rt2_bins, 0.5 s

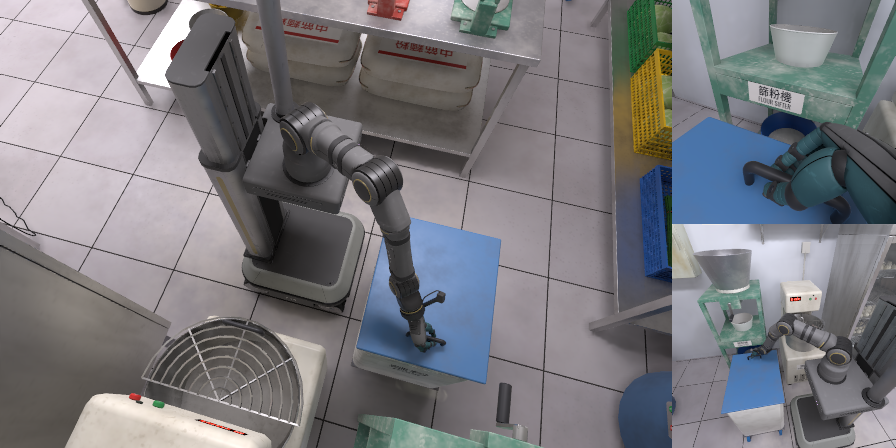R 515 -351 685, 60 10 -79, 0 -99 -12, 8, tips 13 28 105, 18 47 107, 4 50 105. Camera 295 -597 1840, -10 41 -91, 97 26 1

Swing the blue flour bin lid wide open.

0 130 130 144 115 128 128 255 129 141 123 127 121 124 128 123 126
